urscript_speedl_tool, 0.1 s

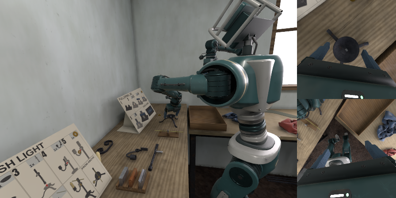R 422 122 988, 0 100 0, 77 0 64, 110. L 156 433 1086, -16 90 40, 93 1 36, 100. Base. Camera 498, -2 25 97, 100 7 0

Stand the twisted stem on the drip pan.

speedl(in_tool([0.000, 0.000, 0.000, 0.00, 0.00, 0.00]), a=5) # right
rq_move(0) # right
speedl(in_tool([0.014, 0.009, -0.026, 0.00, 0.00, 0.00]), a=5) # left
rq_move(24) # left
set_base([0.000, 0.000, 0.00])
